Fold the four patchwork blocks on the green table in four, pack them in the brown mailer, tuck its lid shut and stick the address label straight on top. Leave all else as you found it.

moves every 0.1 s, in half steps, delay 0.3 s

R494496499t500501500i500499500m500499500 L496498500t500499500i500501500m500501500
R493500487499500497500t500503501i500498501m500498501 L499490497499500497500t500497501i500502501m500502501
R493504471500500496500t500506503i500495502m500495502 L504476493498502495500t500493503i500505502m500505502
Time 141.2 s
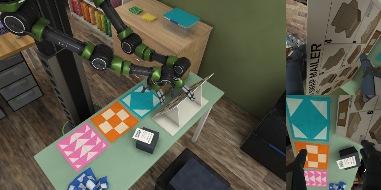C551 R525750453500600500582500442126t500425646i512574647m488574647e456672450 L570750453539588472428548551126t500575645i512426647m488426647e490695510

R492512445499502493500t500503501i500498501m500498501 L507458488499504490500t500497501i500503501m500503501
R490516423499502490500t500510503i500493502m500493502 L510444483498506487500t500489503i500509502m500509502
R490518407496502486500t500500499i500502499m500502499 L511436481497508485500t500499498i500502499m500502499
R486518403497502485500t500508502i500493502m500493502 L512434479497510485500t500499500i500501500m500501500
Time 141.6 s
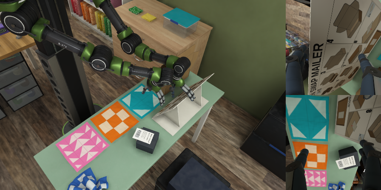C551 R525751450501600500582499442125t500429647i512571648m488571648e455673449 L571749453540587472429549551125t500571647i512429648m488429648e490695510

R484518406495500484500t500497497i500501498m500501498 L509436480497510485500t500491501i500507501m500507501
R481516411495498484500t500498497i500499498m500499498 L508440482498512483500t500500499i500499500m500499500
R480516420494494485500t500497497 L505446482498512483500t500492501i500506501m500506501
R480514429494492485500t500502499i500498499m500498499 L503450483498514483500t500504497i500498498m500498498
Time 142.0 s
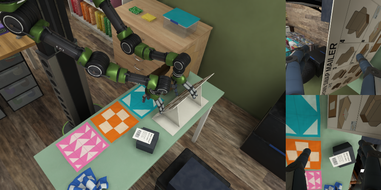C551 R525754436508600499581493441116t500435648i512567649m488567649e451678443 L573739450545583468436555553117t500567647i512433648m488433648e490694509

R483514440494490485500t500504500i500496500m500496500 L500452484499514486500t500501498i500499498m500499498
R485512453494486485500t500508502i500494502m500494502 L499456486499514486500t500501498i500499498m500499498
R486510460494484485500t500517502i500487502m500487502 L496458486501514487500t500498499i500502499m500502499
R486508467493482487500t500502500i500499500m500499500 L493462487502516485500t500497500i500504500m500504500
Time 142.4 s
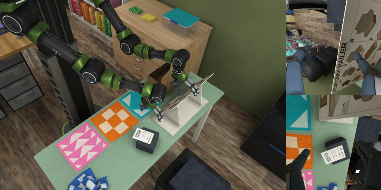C551 R522757423516599497581485444115t500434646i512566647m488566647e445684438 L575731447550579464445561557109t500562647i512437648m488437648e489694508

R484508471492482486500t500508500i500494500m500494500 L490466490503516486500t500497500i500504500m500504500
R483506472492480486500t500496498i500502498m500502498 L487470490503518486500t500495501i500503501m500503501
R482506474491480488500t500499499i500499499m500499499 L486472492502518488500t500485501i500510501m500510501
R482504474492478489500t500499499i500501499m500501499 L484474491504520489500t500497500i500503500m500503500
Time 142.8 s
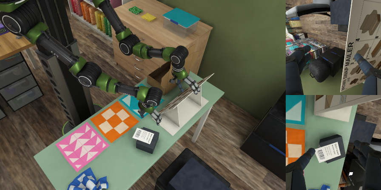C551 R521759417524597495584477452098t500444647i512558648m488558648e440689437 L575724444553575460454565561106t500561646i512438647m488438647e488695508

R481504476492476489500t500511501i500493501m500493501 L483478493504520489500t500500499i500502499m500502499
R480502478492476489500t500502500i500499500m500499500 L481482494507520488500t500498499i500501499m500501499
R478500478490476490500t500510500i500491500m500491500 L480486495507522488500t500487499i500508500m500508500
R477498480490476490500t500498499i500499499m500499499 L477490496509522489500t500499500i500503500m500503500
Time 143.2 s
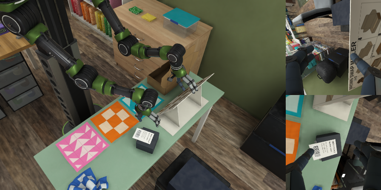C551 R519760413531595494588469463097t500444646i512557647m488557647e435694437 L573720443554572456465566566091t500553646i512445647m488445647e486696508

R476498482489474491500t500499499i500497499m500497499 L474492497508524490500t500497500i500504500m500504500
R475498484490472492500t500504500i500498500m500498500 L473496499509524491500t500503500i500500499m500500499
R474498485490472492500t500512499i500493500m500493500 L472500501510526490500t500499500
R472496484490472494500t500503500i500497500m500497500 L471504502512526491500t500493500i500504500m500504500
